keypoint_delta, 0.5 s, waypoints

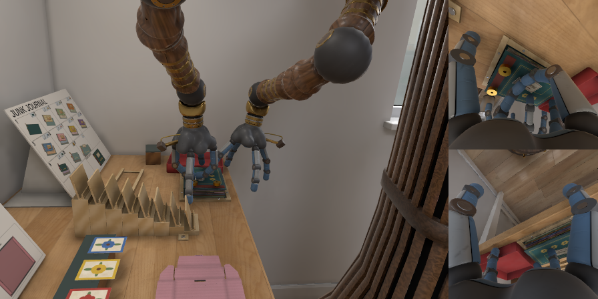R 79 405 1004, -18 98 -7, -91 -19 -37, 195, tips 0 -110 179, 110 0 179, 0 111 178, -110 0 179. L -66 388 902, 7 99 13, -99 5 9, 0, tips 0 8 162, 116 0 177, 0 -6 161, -116 0 177. Base. Camera 434, 2 30 95, 100 -6 0

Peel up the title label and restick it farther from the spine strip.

R494508497514485502525522510t500500500i501500500m499476507r500500500 L500493502499501501499501500t500486487i500500499m500518484r500500500 B500500500
